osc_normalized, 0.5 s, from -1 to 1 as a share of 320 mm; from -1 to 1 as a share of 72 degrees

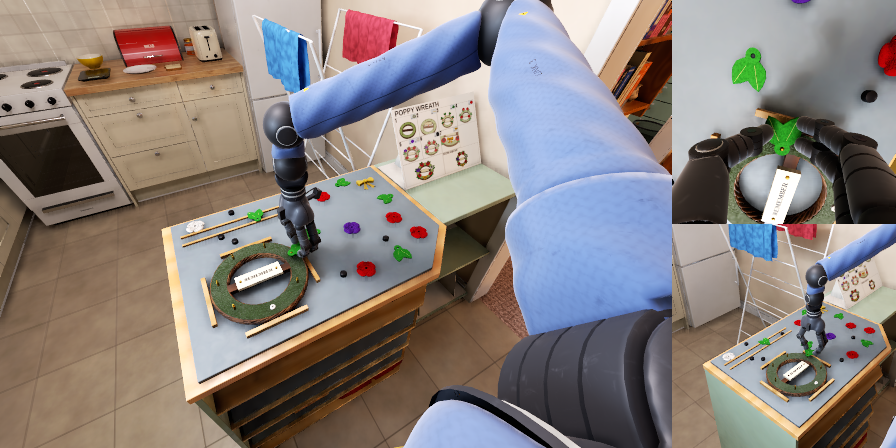R 687 -230 72, 1 0 -100, -98 -20 -1, 28, tips 0 -25 177, 15 25 178, -15 26 178. Base. Camera 130 -46 681, 65 -35 -68, -48 -88 0

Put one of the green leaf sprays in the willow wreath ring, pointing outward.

[-0.001, -0.001, -0.038, 0.000, 0.000, 0.000, 0.82, 0.000, 0.000, 0.000, 0.000, 0.000, 0.000, 0.000, 0.000, 0.000, 0.000, 0.000, 0.000]
